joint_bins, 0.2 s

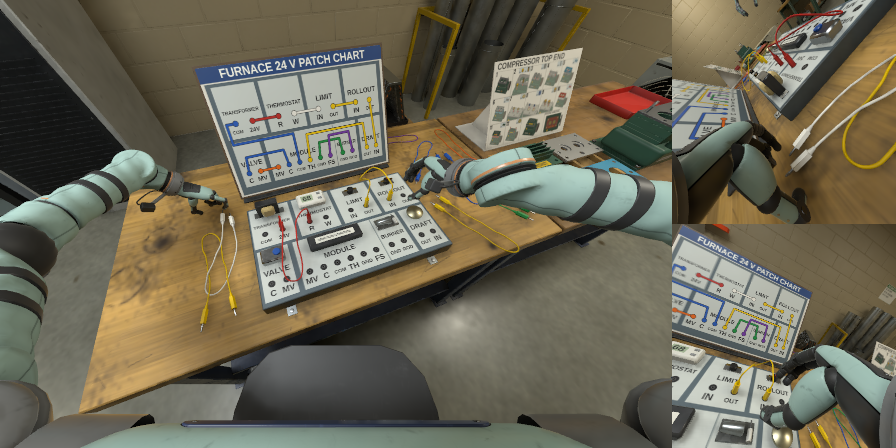R joints 61 76 -57 131 60 -68 110, 483 -169 207, 18 35 -92, 98 -6 17, 37, tips 13 14 104, 20 64 105, 6 64 105. L joints 57 60 -61 52 147 -77 -64, 550 374 36, 0 0 -100, -29 96 0, 36, tips 13 -6 94, 12 -73 95, 5 -37 62. Torso joints 272. Base. Head 0 49. Camera 120 1 569, 58 0 -81, 0 -100 0

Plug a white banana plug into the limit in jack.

128 128 128 128 128 128 128 118 128 128 128 128 128 128 128 128 128 121 116 144 113 117 120 125 115 128 128 128 128 128 128 128 128 128 128 128 128 128 128 128
